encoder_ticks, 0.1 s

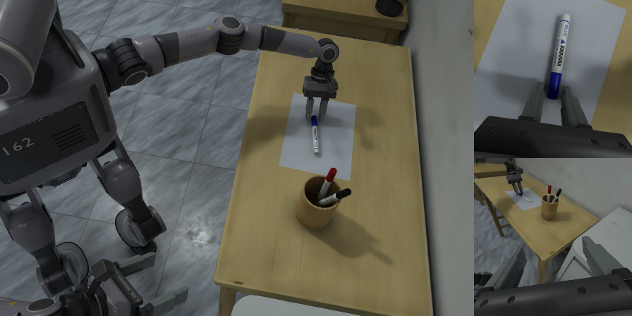R joints 85 14 -67 65 -61 59 -67, 549 70 266, 2 90 -44, 94 13 30, 94. L joints -19 81 15 40 -67 82 -93, 287 729 20, 34 -26 -90, -61 -80 0, 30. Torso joints 274. Camera 792 10 1014, -43 35 -83, 57 82 6
3017,2209,1286,2782,1359,2724,1287,94,1833,2975,2224,2507,1288,2982,991,30,274

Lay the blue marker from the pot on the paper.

3017,2210,1286,2783,1359,2724,1287,94,1750,2976,2349,2530,1258,3007,1013,30,274
